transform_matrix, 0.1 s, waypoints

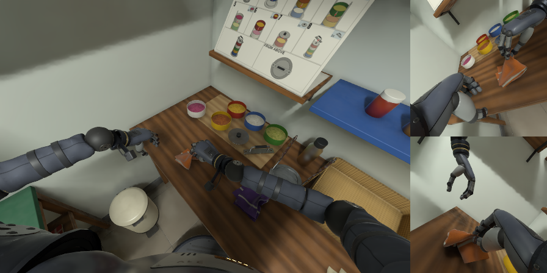R 490 113 94, 36 50 -79, 46 64 61, 0, tips 15 38 124, 21 51 126, 4 51 126, -12 47 122, -27 49 109. L 464 290 133, 8 -4 -100, -88 47 -9, 40, tips 15 -20 125, 21 -75 125, 4 -75 125, -13 -75 122, -28 -77 109. Base. Head 8 52. Camera 124 11 697, 61 9 -79, 14 -99 0
right matrix: -0.812 0.461 0.358 0.490 0.584 0.642 0.498 0.113 -0.001 0.613 -0.790 0.094; gripper: 0.000; thumb: 0.015 0.038 0.124; index: 0.021 0.051 0.126; middle: 0.004 0.051 0.126; ring: -0.012 0.047 0.122; little: -0.027 0.049 0.109
left matrix: -0.467 -0.881 0.078 0.464 -0.884 0.466 -0.035 0.290 -0.005 -0.086 -0.996 0.133; gripper: 0.040; thumb: 0.015 -0.020 0.125; index: 0.021 -0.075 0.125; middle: 0.004 -0.075 0.125; ring: -0.013 -0.075 0.122; little: -0.028 -0.077 0.109
base: 0.000 0.000 0.000
head: 0.140 0.908

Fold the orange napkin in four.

right matrix: -0.810 0.477 0.341 0.468 0.587 0.658 0.472 0.085 0.001 0.582 -0.813 0.067; thumb: 0.017 0.054 0.119; index: 0.020 0.041 0.123; middle: 0.004 0.046 0.123; little: -0.028 0.048 0.109
left matrix: -0.466 -0.881 0.079 0.464 -0.885 0.464 -0.038 0.291 -0.003 -0.088 -0.996 0.132; gripper: 0.039
base: 0.000 0.000 0.001
head: 0.142 0.908
